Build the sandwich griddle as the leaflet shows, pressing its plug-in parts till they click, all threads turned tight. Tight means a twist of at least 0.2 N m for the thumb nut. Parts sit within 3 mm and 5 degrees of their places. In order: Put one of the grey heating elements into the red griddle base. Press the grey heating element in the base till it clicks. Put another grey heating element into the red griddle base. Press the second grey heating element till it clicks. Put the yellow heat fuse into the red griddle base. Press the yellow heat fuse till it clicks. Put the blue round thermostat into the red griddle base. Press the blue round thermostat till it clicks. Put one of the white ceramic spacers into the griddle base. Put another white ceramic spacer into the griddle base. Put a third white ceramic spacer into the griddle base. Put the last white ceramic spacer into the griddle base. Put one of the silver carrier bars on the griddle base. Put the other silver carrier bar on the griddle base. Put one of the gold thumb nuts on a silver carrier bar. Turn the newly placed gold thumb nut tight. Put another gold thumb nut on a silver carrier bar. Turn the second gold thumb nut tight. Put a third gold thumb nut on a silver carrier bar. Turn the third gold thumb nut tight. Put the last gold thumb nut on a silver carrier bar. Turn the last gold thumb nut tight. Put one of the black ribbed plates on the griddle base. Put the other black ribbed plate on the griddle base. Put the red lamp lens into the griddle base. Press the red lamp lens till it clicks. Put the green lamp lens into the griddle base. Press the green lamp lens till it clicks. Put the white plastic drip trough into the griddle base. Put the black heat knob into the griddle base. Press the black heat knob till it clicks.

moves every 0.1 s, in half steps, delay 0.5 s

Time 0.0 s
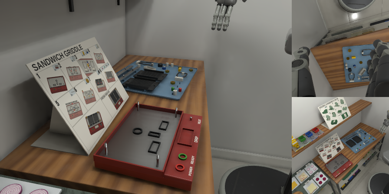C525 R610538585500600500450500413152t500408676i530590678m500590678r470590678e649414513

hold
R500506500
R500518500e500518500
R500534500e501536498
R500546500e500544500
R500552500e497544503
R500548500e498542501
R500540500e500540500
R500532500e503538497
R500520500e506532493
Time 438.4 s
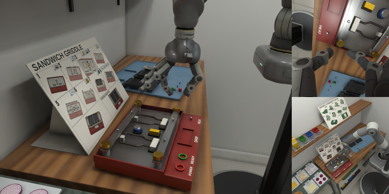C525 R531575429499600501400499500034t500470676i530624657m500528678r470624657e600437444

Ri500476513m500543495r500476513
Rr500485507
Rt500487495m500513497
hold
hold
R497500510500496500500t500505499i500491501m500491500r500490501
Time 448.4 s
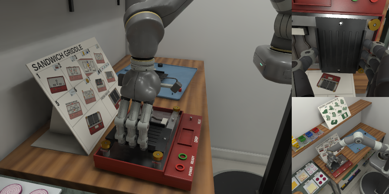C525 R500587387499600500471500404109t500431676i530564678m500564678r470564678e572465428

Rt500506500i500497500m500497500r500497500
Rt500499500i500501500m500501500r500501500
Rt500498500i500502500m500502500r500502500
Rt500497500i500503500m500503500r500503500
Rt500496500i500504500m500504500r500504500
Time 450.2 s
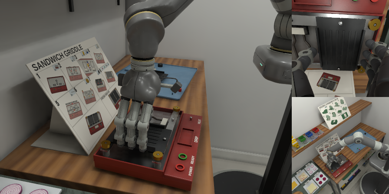C525 R500585387499600500471500404119t500427676i530570678m500570678r470570678e574463429

hold
hold
R501500513
R501500527
R505500553
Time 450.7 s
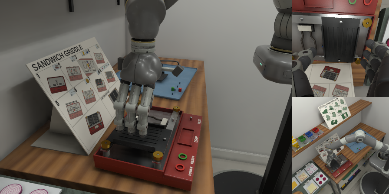C525 R499576387499600500471500404119t500427676i530570678m500570678r470570678e576460430

R506500578
R506500601500502500500
R505502613
R508502618501502498500
R508502618
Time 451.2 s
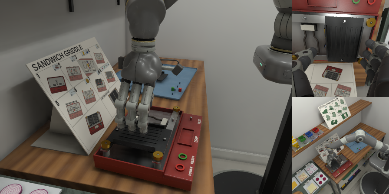C525 R500576393499600500471500404119t500427676i530570678m500570678r470570678e576458433

R508502618501502498500
R508502618500504500500e509480546
R508500618e509484544
R508502618e506488547
R507502620501502498500e502490548
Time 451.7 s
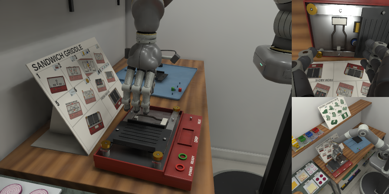C525 R502577424499600500470500405119t500427676i530570678m500570678r470570678e578449448

R507502620
R508502618500502500500
R508502618502502501500
R507500620502502501500
R508502618
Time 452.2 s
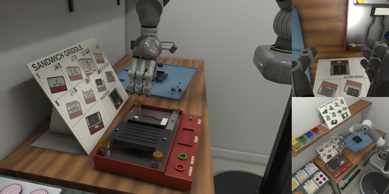C525 R504577460500600500468500405119t500427676i530570678m500570678r470570678e580445462

R508502618500504500500
R508502618
R506502619
R508504618501502498500
R508502618e492520545
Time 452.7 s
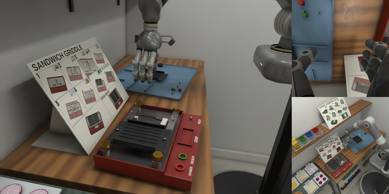C525 R506578489499600500467500406119t500427676i530570678m500570678r470570678e580444476

R508502618502502501500
R507504616502502501500
R507510614
R506528593500502500500
R505542566
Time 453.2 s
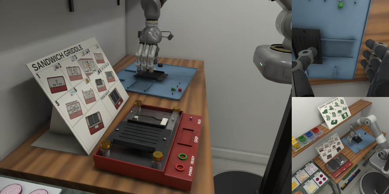C525 R508579522500600499464500407119t500427676i530570678m500570678r470570678e579448491

R503540536
R500528516
R500514506
hold
hold
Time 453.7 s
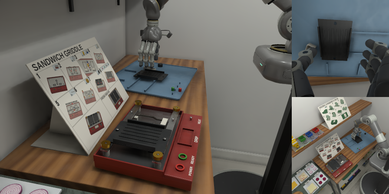C525 R510586550501600499463499407119t500427676i530570678m500570678r470570678e576457505

hold
hold
R501512498
R501526498
R501538498
R501542498
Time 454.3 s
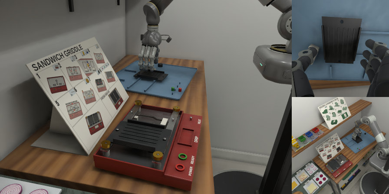C525 R510588552500600500463500407119t500427676i530570678m500570678r470570678e574459507

R501538498
R500528500
R500516500
hold
hold
